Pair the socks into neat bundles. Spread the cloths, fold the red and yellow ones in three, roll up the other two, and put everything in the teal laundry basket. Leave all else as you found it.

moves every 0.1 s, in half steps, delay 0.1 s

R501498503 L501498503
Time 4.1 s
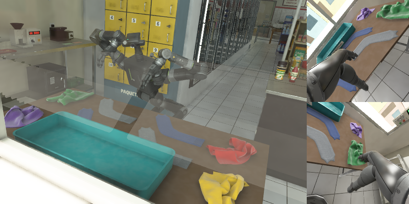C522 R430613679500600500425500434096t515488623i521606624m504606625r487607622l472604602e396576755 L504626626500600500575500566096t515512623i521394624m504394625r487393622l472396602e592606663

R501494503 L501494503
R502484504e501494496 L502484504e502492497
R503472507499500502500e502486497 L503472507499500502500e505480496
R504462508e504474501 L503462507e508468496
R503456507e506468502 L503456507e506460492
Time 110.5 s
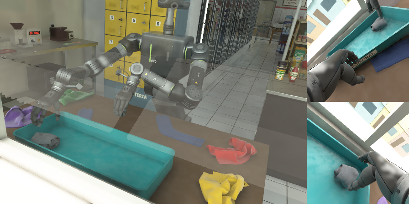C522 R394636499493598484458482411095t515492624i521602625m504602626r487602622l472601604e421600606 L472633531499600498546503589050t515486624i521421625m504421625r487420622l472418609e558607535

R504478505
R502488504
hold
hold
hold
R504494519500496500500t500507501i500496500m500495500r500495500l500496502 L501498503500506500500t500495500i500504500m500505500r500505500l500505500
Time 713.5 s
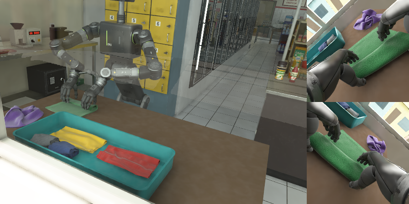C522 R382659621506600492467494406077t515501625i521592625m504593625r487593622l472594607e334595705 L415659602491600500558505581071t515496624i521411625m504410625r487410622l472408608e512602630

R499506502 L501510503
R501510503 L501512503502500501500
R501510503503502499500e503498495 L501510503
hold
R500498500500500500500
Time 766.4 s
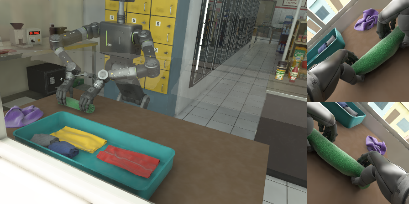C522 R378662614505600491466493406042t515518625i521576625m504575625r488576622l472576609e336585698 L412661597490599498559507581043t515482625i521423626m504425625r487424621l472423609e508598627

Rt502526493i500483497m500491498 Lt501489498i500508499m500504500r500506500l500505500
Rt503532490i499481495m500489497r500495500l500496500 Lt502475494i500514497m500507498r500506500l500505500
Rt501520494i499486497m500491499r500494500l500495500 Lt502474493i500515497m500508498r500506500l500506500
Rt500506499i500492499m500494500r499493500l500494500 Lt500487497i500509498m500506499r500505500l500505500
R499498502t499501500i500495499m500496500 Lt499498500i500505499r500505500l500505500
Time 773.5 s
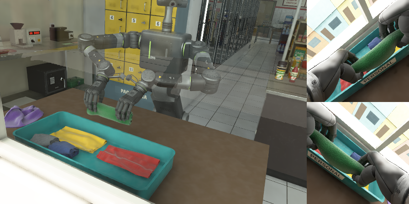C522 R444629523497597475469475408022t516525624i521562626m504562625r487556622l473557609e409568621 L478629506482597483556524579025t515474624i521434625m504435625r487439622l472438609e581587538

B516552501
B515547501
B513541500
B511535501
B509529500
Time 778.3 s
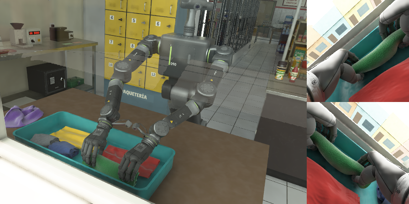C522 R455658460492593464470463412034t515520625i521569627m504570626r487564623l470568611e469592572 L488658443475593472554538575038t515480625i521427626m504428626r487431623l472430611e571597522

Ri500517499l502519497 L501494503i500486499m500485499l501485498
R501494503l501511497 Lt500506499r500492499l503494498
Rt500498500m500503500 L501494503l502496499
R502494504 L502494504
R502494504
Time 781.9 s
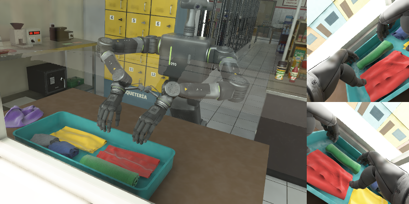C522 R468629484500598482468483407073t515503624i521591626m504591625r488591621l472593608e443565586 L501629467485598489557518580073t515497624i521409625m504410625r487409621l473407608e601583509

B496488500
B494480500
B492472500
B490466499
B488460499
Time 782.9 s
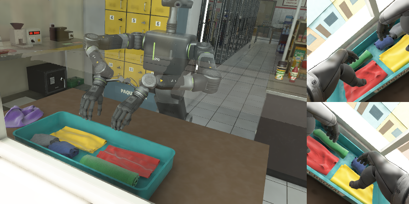C522 R441629510499598482468483407073t515503624i521591626m504591625r488591621l472593608e418565609 L474629492485598489557518580073t515497624i521409625m504410625r487409621l473407608e576583533

B480435499
B480432500
B480431500
B479430499
B479431499
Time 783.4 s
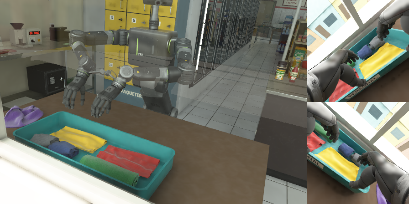C522 R414629536500598482467483407073t515503624i521591626m504591625r488591621l472593608e392565634 L447629518485598489557518580073t515497624i521409625m504410625r487409621l473407608e549583558

B479432499
B480433500
B481436500
B482438499
B483441499
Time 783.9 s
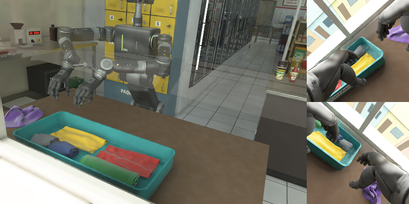C522 R386629562500598482467483407073t515503624i521591626m504591625r488591621l472593608e364565661 L420628545485598489558518580073t515497624i521409625m504410625r487409621l473407608e522583584

B484445499
B485450500
B486456500
B488461500
B490467499
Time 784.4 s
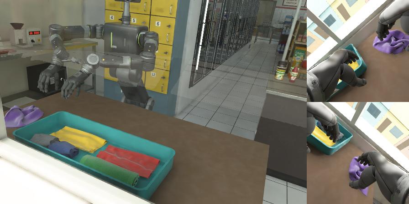C522 R365629582500598482467483407073t515503624i521591626m504591625r488591621l472593608e343565682 L399628564485598489558518580073t515497624i521409625m504410625r487409621l473407608e500583604

B492474499
B494480500
B497487500
hold
hold
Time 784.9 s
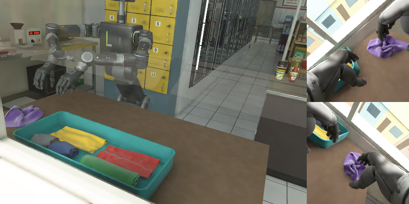C522 R357629590500598482467483407073t515503624i521591626m504591625r488591621l472593608e333565691 L390628573485598489558518580073t515497624i521409625m504410625r487409621l473407608e490583613

hold
hold
hold
hold
hold
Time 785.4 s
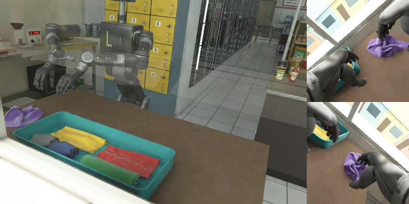C522 R357629590500598482467483407073t515503624i521591626m504591625r488591621l472593608e333565691 L391629572485598489558518580073t515497624i521409625m504410625r487409621l473407608e490583613

hold
hold
R494504501t500503500m500498500r500498500l500498501 L504498505t500498500i500502500m500502500r500502500l500504501
R486512500502502501500t500509500i500494499m500493500r500493500l500493501 L508500510501500498500t500492500i500507500m500507500r500508500l500511501
R473522501504504501500t500514500i500490500m500488500r500488500l500488501 L513502516502500497500t500487500i500512500m500512500r500513500l500515501
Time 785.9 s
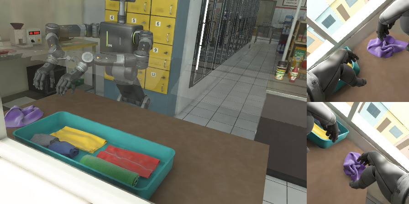C522 R356630590499598482467483407071t515505624i521590626m504590625r488590621l472591608e333565691 L391629573485598489558517580070t515496624i521410625m504411625r487410621l473410609e490583613

R468526500504506501500t500513500i500489500m500488500r500488500l500488500 L514504519503500495500t500488500i500512500m500512500r500512500l500507500
R467530499504506501500t500500501i500497500m500497500r500495500l500496500 L515506520503498495500t500499500i500501500m500501500r500505500
R467530499504506501500t500508499i500495499m500498499r500496500l500497500 L515504520503498495500t500491499i499504499m500502499r500504500l500502500
R465532498504506501500t500499500i500498500m500498500l500498500 L518504520503500495500t499500500i500503500m500503500r500502500
R465530498504506501500t500504500i500495500m500495500r500497500l500497500 L517504521503500495500t500496500i500505500m500505500r500502500
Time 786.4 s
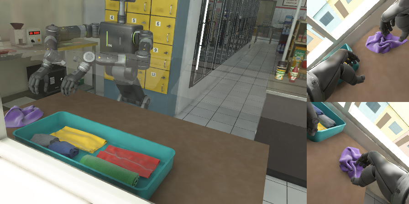C522 R348638589498599487462487408046t515518624i521579625m504579625r488577622l473579609e334569691 L394630577489599492558513581046t515482624i521422625m504421625r487424621l473422609e493583613

R465530498503506499500t500501500i500499500m501500500 L517504521503500495500t500496500i500502500m500501500
R464530500504504501500t501516497i500492499m500497499 L515504520503498495500t501481497i500509499m500503499
R464530500504504501500t500501500i500498500m500498500 L515504520503498495500t500498500i500502500m500501500
R465530498504506501500t500505499i500497500e514512490 L514506522503500495500t500505500i500499500
R467530499504506501500t499493502i500502501 L517504521503500495500
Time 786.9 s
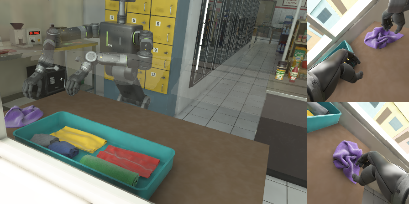C522 R338646589498600491458491410033t515525624i521573625m504574625r488575622l472577609e336574689 L399632582493600495557508581031t515473623i521429625m504426625r487425621l473423609e495583614

R467528499504506501500t500495501 L515504520503500495500
R468526500504506501500 L514504519503500495500
R474524499 L513504516503498495500
R478516500502504501500 L511502512
R484510502 L508500510501500498500
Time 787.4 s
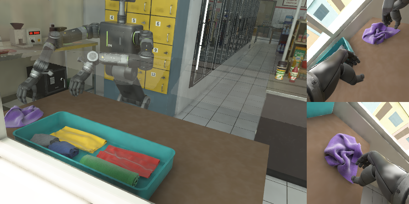C522 R330654588498600495454494411039t515520625i521574626m504574625r488575622l472577609e339578687 L402634587497600498557503582040t515481624i521426625m504425625r487425621l473423609e497584614

R494504501
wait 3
R501496503
hold
L499498502
hold
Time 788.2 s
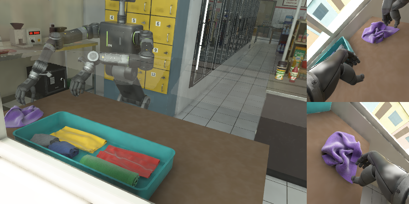C522 R328655588497600495453494412039t515520625i521574626m504574625r488575622l472577609e340579686 L403634587498600498557503582040t515481624i521426625m504425625r487425621l473423609e498584614

hold
hold
R502502501
R501506498501500498500
R502512497
R502514497501500498500
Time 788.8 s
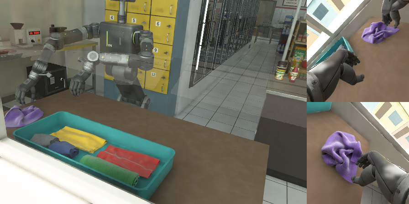C522 R328656588498600496453495412039t515520625i521574626m504574625r488575622l472577609e341580686 L403634587498600498557503582040t515481624i521426625m504425625r487425621l473423609e498584614

R504516498
R503512499 L501498503
R503510499502500501500
R503506499
R502502501501500498500
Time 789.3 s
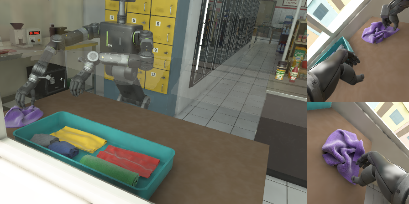C522 R329660587498600497453496412039t515520625i521574626m504574625r488575622l472577609e344583684 L403634587498600498557503582040t515481624i521426625m504425625r487425621l473423609e498584614

hold
hold
hold
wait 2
R499496502
hold
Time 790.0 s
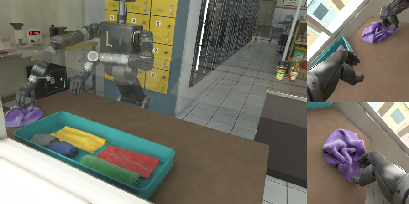C522 R329661587499600497453497412039t515520625i521574626m504574625r488575622l472577609e345584683 L403634587498600498557503582040t515481624i521426625m504425625r487425621l473423609e498584614

hold
hold
R502500504
R502506504
R501508503
R502508501
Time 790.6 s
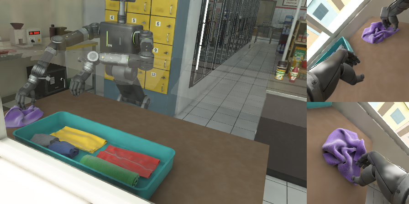C522 R329662587499600497453497412039t515520625i521574626m504574625r488575622l472577609e345584683 L403634587498600498557503582040t515481624i521426625m504425625r487425621l473423609e498584614

R503508502
R503510502
R501498503
R502496504
R501498503
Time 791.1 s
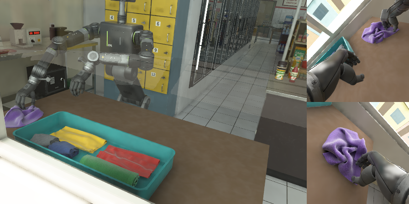C522 R329662587499600497453497412039t515520625i521574626m504574625r488575622l472577609e346586683 L403634587498600498557503582040t515481624i521426625m504425625r487425621l473423609e498584614

hold
hold
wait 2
R502500501
R502502501t500500499
hold
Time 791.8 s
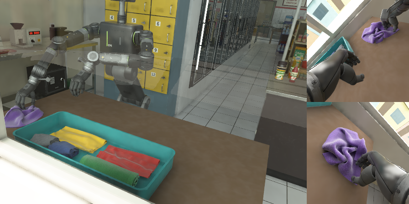C522 R329663586499600497453497412040t515519625i521574626m504574625r488575622l472577609e346585683 L403634587498600498557503582040t515481624i521426625m504425625r487425621l473423609e498584614

R502504504
hold
hold
R501504503t500501501
hold
Rm500501501
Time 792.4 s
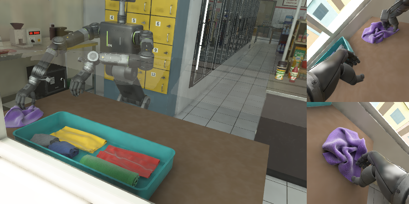C522 R329663586499600497453497412040t515519624i521574626m504574625r488575622l472577609e347586683 L403634587498600498557503582040t515481624i521426625m504425625r487425621l473423609e498584614

Ri500500499
Rt501501500i500498499m500500501
Rt501505500i500495500m500495500r500495500l500495500
Ri500496501m500494500
Ri500496500m500494499r500495500l500495500
Rt500505500i500494500m500494500r500495500l500495500
Rt500505500i500494500m500495500r500495500l500495500
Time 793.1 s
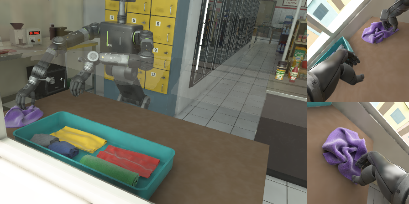C522 R329663586499600497453497412032t515522624i521570626m504569625r488570622l472572609e347586682 L403634587498600498557503582040t515481624i521426625m504425625r487425621l473423609e498584614

Rt500505500i500495500m500495500r500495500l500495500
Rt500505500i500494500m500494500r500495500l500495500
Rt500506500i500494500r500495500l500495500
Rt501506500i500494500m500494500r500495500l500494500
Rt501506500i500493500m500494500r500495500l500495500
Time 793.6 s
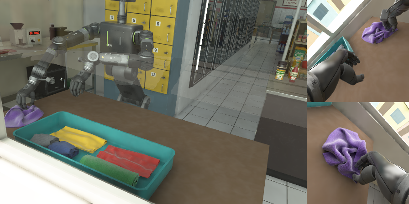C522 R329663586499600497453497412019t514527625i521561626m504561626r488562622l472564609e347586682 L403634587498600498557503582040t515481624i521426625m504425625r487425621l473423609e498584614

Rt501506500i500493500m500494500r500495500l500494500
Rt500506499i500492499m500494499r500495500l500494500
Rt500508499i500491498m500493499r500495500l501494500
Rt501503499i500492498r500495500l501494500
Rm500494499r500495500l500495500
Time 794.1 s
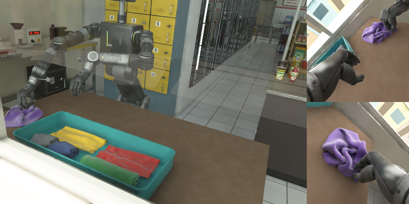C522 R329663586499600497453497412006t514532625i522553626m504553626r488554622l472554609e347586682 L403634587498600498557503582040t515481624i521426625m504425625r487425621l473423609e498584614

Rt501505499i499498499m500499499r500494500
Rt502520494i498492497m501496498
R501504506t504533487i498485493m501493496
Rt506540481i498481491m501490495
Ri499480490
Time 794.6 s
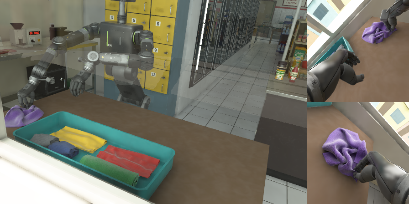C522 R329663586499600497453497412001t514534625i520549625m504550625r488547622l472549609e347586682 L403634587498600498557503582040t515481624i521426625m504425625r487425621l473423609e498584614

Ri499479490
R501506503t506538481m501490495
Rt506538481
R501504503i498478489
Rt506539481
hold
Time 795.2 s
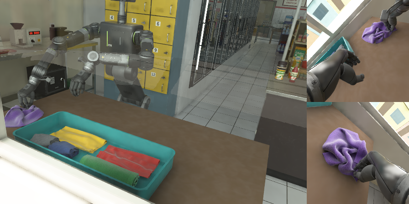C522 R329663586499600497453497412000t514535624i521550626m502549625r488547622l472549609e347586682 L403634587498600498557503582040t515481624i521426625m504425625r487425621l473423609e498584614

R499506504m503490495
hold
hold
hold
hold
R502500508i497477489
